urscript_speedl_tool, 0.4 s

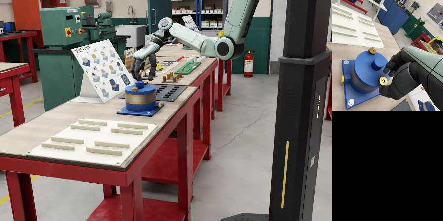R -109 356 1642, -5 100 -3, -88 -6 -47, 37, tips 19 28 149, 31 84 150, 8 84 150, -14 49 80. Base. Camera 490, -1 30 95, 100 2 0

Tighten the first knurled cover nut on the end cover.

speedl(in_tool([0.000, -0.003, 0.016, 0.00, 0.00, 0.00]), a=5)
rq_move(173)
set_thumb([0.000, 0.000, 0.000])
set_index([0.000, 0.000, 0.000])
set_middle([0.000, 0.000, 0.000])
set_ring([0.000, 0.000, 0.000])
set_base([0.000, 0.000, 0.000])
